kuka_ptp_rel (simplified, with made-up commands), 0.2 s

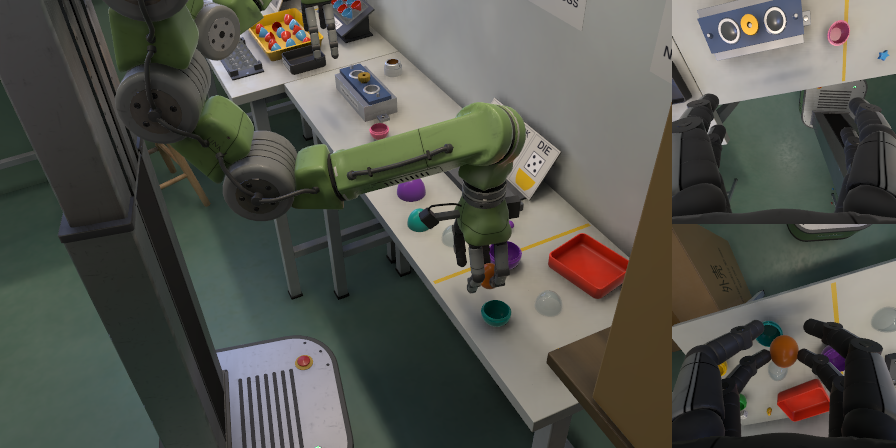R joints 11 -10 32 82 132 133 32, 450 -266 95, 0 1 -100, 3 100 1, 39, tips 18 -27 147, 18 28 146, -18 22 148, -18 -23 148. L joints 39 -38 66 90 106 164 157, 309 384 206, 0 0 -100, 1 -100 0, 126, tips 18 74 147, 18 -74 147, -18 -74 147, -18 74 147. Torso joints 824. Camera 183 -960 843, 6 75 -65, 98 -16 -10

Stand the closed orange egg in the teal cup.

R: PTP_REL {A1 2.33, A2 1.08, A3 -0.53, A4 -1.15, A5 0.69, A6 -1.02, A7 -1.65}
R: GRIP(39.3)
